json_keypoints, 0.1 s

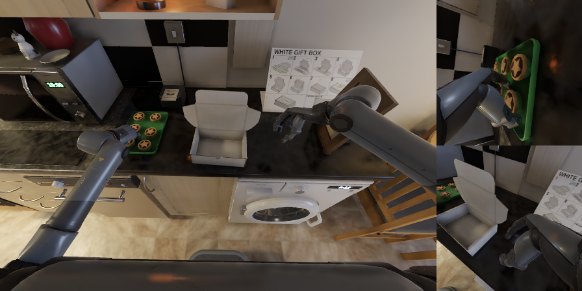R 509 -218 164, -18 39 -90, 98 19 -11, 36, tips 17 21 124, 26 73 124, 6 73 125, -13 41 66. L 577 412 25, 32 47 -82, -83 56 0, 39, tips 17 -8 124, 27 -84 125, 6 -44 74, -13 -41 67. Base. Head 1 52. Camera 125 1 589, 61 1 -79, 1 -100 0
{"right": {"points": [530.4, -264.3, 273.0, 481.8, -223.2, 167.4, 536.7, -212.4, 161.4], "thumb": [17.0, 20.6, 123.6], "index": [25.9, 73.3, 124.4], "middle": [5.6, 73.3, 124.8], "ring": [-13.2, 40.7, 66.1]}, "left": {"points": [538.5, 355.8, 124.0, 552.7, 428.6, 25.1, 601.7, 395.4, 25.4], "thumb": [16.9, -8.4, 123.6], "index": [27.0, -84.2, 124.9], "middle": [5.6, -44.1, 74.5], "ring": [-13.1, -40.5, 66.7]}, "base": [0.0, 0.0, 0.000], "head": [0.014, 0.914]}

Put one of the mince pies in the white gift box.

{"right": {"points": [530.7, -264.0, 272.9, 482.4, -222.9, 167.3, 536.7, -212.2, 161.3], "thumb": [16.5, 21.1, 122.7], "index": [26.0, 72.7, 124.4], "ring": [-13.4, 40.6, 65.8]}, "left": {"points": [538.8, 356.5, 123.2, 555.7, 427.4, 24.5, 598.5, 398.4, 24.5], "thumb": [16.9, -12.9, 123.6], "index": [26.8, -77.2, 124.9], "middle": [5.6, -44.0, 74.3], "ring": [-13.1, -40.6, 66.7]}}
